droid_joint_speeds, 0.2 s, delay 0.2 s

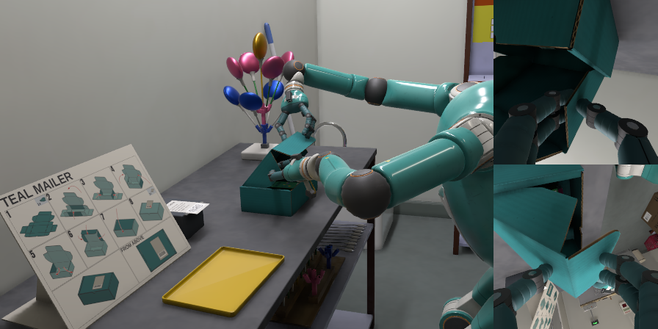R joints 107 54 -51 70 121 -90 -127, 580 -69 190, -19 64 -74, -96 4 28, 55, tips 0 -36 146, 12 36 146, -12 36 147. L joints 75 79 -54 130 11 -35 -4, 582 113 129, 79 -55 -27, 52 83 -18, 0, tips 0 9 144, 12 -7 146, -12 -9 147. Torso joints 365. Base. Camera 78 1544 593, 37 -89 -28, -93 -37 -6

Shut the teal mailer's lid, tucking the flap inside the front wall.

[0.04, 0.03, -0.05, 0.02, 0.04, 0.03, 0.00, 0.56, 0.000, 0.000, 0.000, 0.000, 0.000, 0.000, 0.000, 0.000, 0.000, -0.17, 0.22, 0.10, 0.23, -0.07, 0.12, 0.08, 0.95, 0.000, 0.022, 0.005, 0.000, -0.023, 0.002, 0.000, -0.023, 0.002, -0.006, 0.000, 0.000, 0.00]
